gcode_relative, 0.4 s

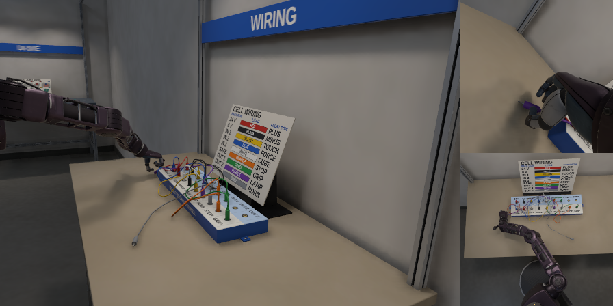R 695 -175 23, 18 -12 -98, 87 -45 22, 13, tips 14 22 91, 14 57 92, 5 37 62, -8 34 56, -18 32 50. Base. Camera -501 -1035 481, 89 38 -25, 40 -92 3

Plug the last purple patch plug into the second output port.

G91 G1 X-1.8 Y-0.7 Z-3.9 A0.8 B-0.6 C1.0 S12.9
